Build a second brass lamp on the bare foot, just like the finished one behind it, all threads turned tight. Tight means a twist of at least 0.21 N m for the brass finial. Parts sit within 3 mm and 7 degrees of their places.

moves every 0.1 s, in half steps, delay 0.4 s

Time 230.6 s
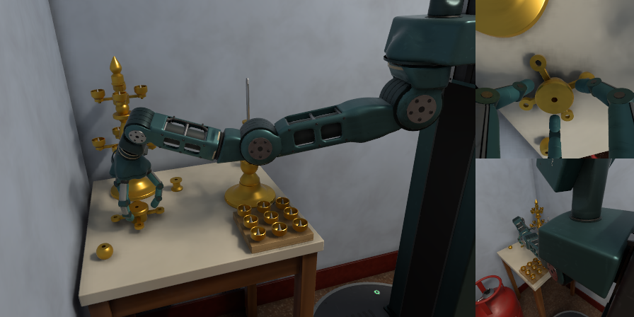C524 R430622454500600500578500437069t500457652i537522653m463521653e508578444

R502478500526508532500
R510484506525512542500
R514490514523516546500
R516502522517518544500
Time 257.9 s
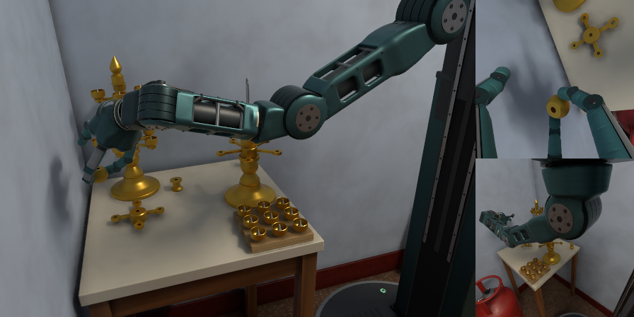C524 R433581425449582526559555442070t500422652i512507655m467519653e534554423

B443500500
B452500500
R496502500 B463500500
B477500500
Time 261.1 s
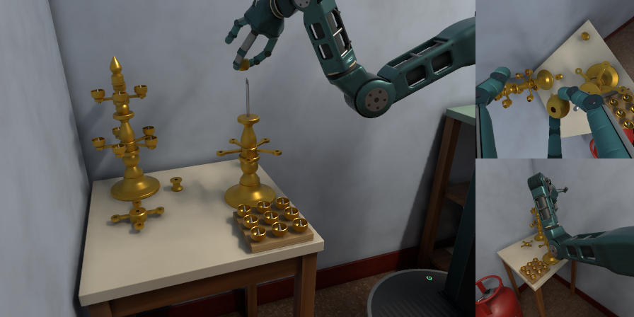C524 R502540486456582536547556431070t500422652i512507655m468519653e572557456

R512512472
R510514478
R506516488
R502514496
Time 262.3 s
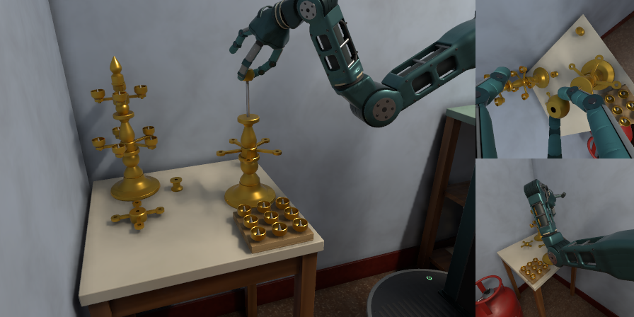C524 R504545481456582536546555431070t500422652i512507655m468519653e575562453

R500568500
R500582500
R500580500
R502568500
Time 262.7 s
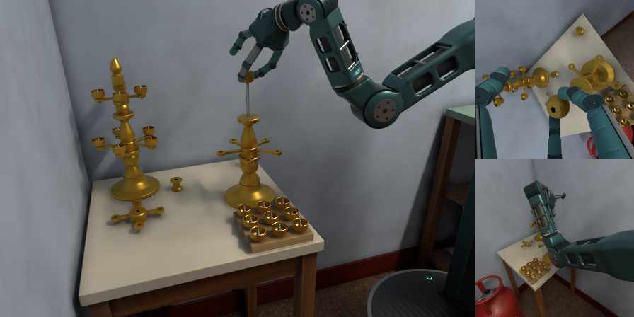C524 R505549481456582536546555431070t500422652i512507655m468519653e577565453

R502546498
R502530498
R500514500
hold
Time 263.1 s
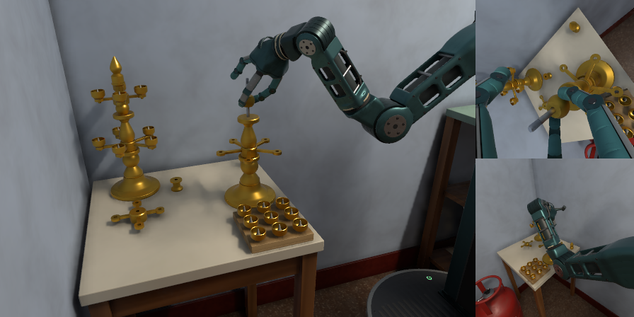C524 R504565481456582536546555431070t500422652i512507655m468519653e585574454

hold
R500500500
Rt500512500i504502500m490506500
Rt500515501i507504500m488507500
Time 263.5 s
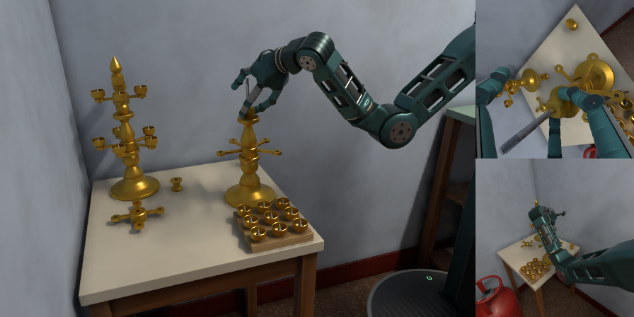C524 R505569481456582536546555431070t500422652i512507655m468519653e587576454

Rt500515501i508505500m487508500
Rt500512500m493504500
Rt500508499i502501500m500500499
Rm503498500
Ri499499500m503498500
Ri497499500
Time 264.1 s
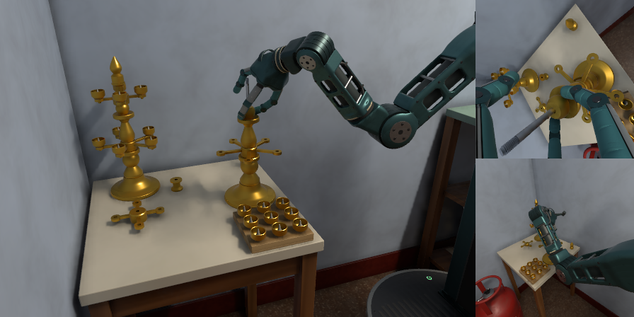C524 R505569481456582536546555431072t500440653i518510654m455526653e587576454

Ri497498500
Ri499500500
Ri501501499
R500500500i502501499m500500499
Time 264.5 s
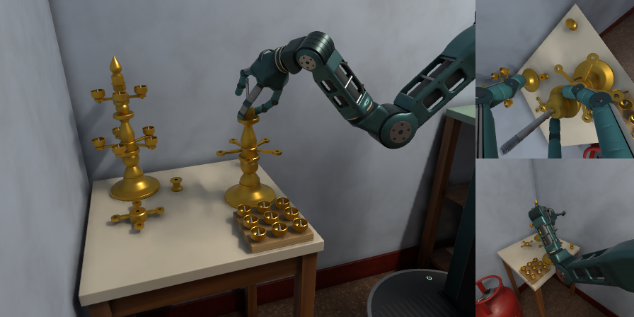C524 R505569481456582536546555431066t500444652i517510654m458524653e587576454

Ri502501499
R502498498
R508492492
R518484486
R530480478
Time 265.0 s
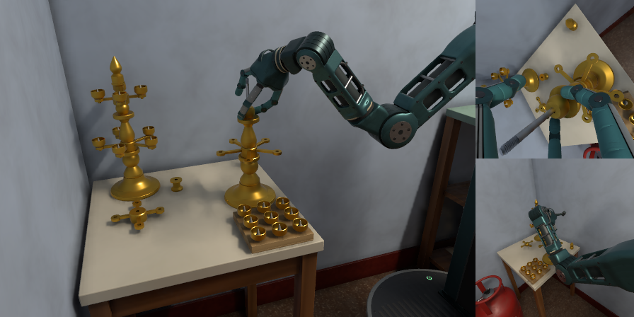C524 R505569481456582536546555431066t500444652i517510653m458524653e587576454

R538484473500502498500
R546496469494512496500
R550514467488520494500
R555540451486518488500
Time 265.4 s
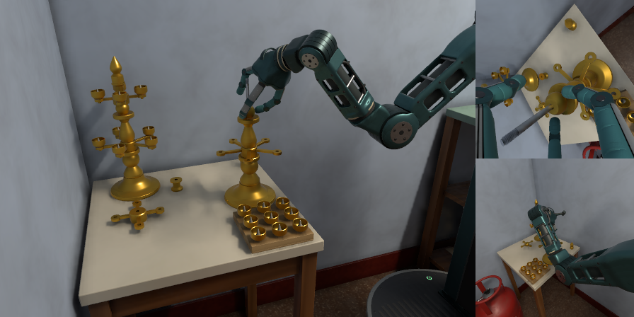C524 R507567479456582536546555431067t500444652i518510653m458524652e587576453

R555562433486512482500
R547578421490504480500
R537586419494498480500
R527592420496494484500
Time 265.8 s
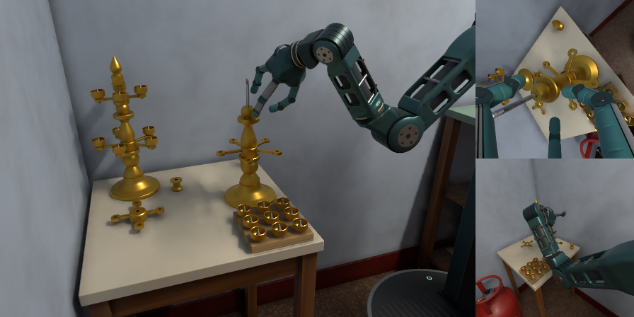C524 R518569471463586534541549423067t500444652i518510653m458524652e590577448

R523596422496490488500
R521598424496490494500
R519598426494490498500
R517592436494494502500
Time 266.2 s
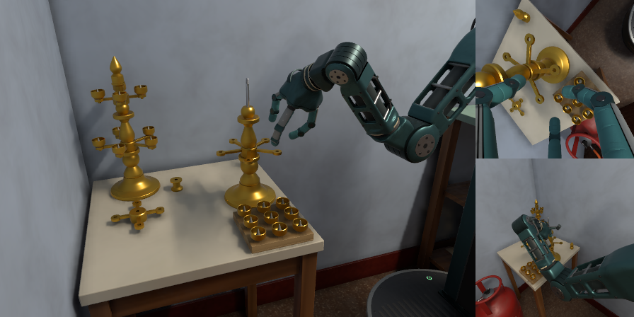C524 R526584456474591531546540421067t500444652i518510653m458524652e597582442

R515584448494496506500
R511564464496498506500
R506542480496498506500
R502520492
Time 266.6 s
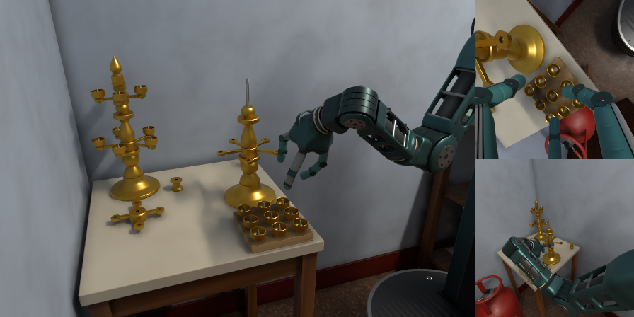C524 R531604440475593526552536423067t500444652i518510653m458524652e607588440

R500508498
hold
hold
Ri499499500
